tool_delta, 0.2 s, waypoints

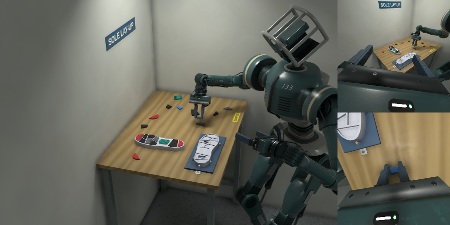R 129 1110 1945, -9 95 -29, -95 1 32, 24. L 281 839 1312, -60 7 80, 78 31 55, 110. Base. Camera 1179, -2 49 87, 100 4 0

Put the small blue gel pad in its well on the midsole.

R546479513501501500497 L500500500 B500500500
